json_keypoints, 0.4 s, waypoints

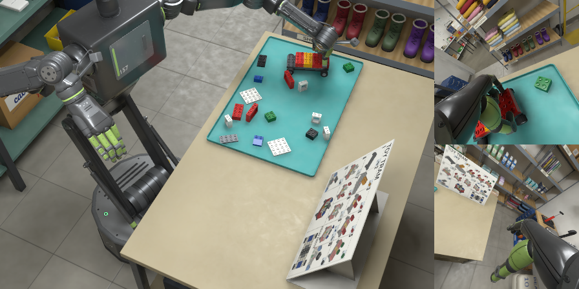R 367 -328 1262, 0 0 -100, 100 0 0, 96, tips 15 -12 123, 21 106 124, 4 106 125, -13 107 122, -28 104 102. L 417 645 873, 1 1 -100, 55 -84 0, 30, tips 16 -17 107, 16 -79 107, 6 -45 63, -10 -42 56, -22 -42 51. Base. Camera 1169 -771 2323, -43 45 -78, 75 66 -3
{"right": {"points": [367.2, -328.5, 1382.0, 309.2, -328.0, 1262.0, 425.2, -328.2, 1262.0], "thumb": [14.9, -12.0, 123.1], "index": [21.1, 105.6, 124.2], "middle": [3.9, 106.3, 125.3], "ring": [-12.6, 106.7, 121.6], "little": [-28.2, 104.4, 102.2]}, "left": {"points": [416.1, 644.7, 993.1, 431.2, 624.5, 873.2, 403.7, 666.5, 873.1], "thumb": [15.7, -16.6, 107.0], "index": [15.8, -78.8, 107.1], "middle": [6.3, -44.8, 63.0], "ring": [-10.4, -42.3, 56.0], "little": [-22.1, -41.7, 50.7]}, "base": [0.0, 0.0, 0.000]}

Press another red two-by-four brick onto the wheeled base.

{"right": {"points": [366.5, -328.4, 1382.2, 308.5, -327.9, 1262.2, 424.5, -328.1, 1262.2]}, "left": {"points": [415.8, 643.1, 975.2, 430.1, 622.8, 855.2, 403.1, 664.2, 855.1], "thumb": [15.7, -16.7, 108.0], "index": [15.8, -77.0, 108.4], "middle": [6.3, -44.3, 63.6], "ring": [-10.6, -42.5, 55.8], "little": [-21.7, -41.7, 50.5]}, "base": [-0.1, 0.2, 0.000]}
